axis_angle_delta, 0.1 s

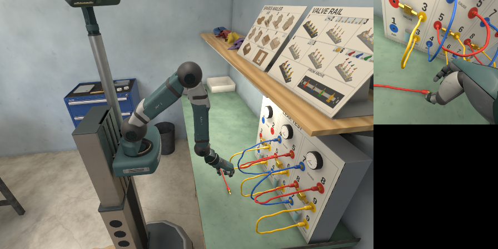R 478 -2 116, 5 21 -98, 94 -35 -3, 22, tips 15 21 124, 15 73 125, 7 43 75. Base. Camera 264 -769 909, 3 86 -52, 100 -7 -6

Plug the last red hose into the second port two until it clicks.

position: -0.1 -0.8 -3.0; rotation: -0.59 0.03 0.81 17.9; gripper: 2.2; thumb: 0.0 0.0 0.0; index: 0.0 0.0 0.0; middle: 0.0 0.0 0.0
base: 0.0 0.0 0.0
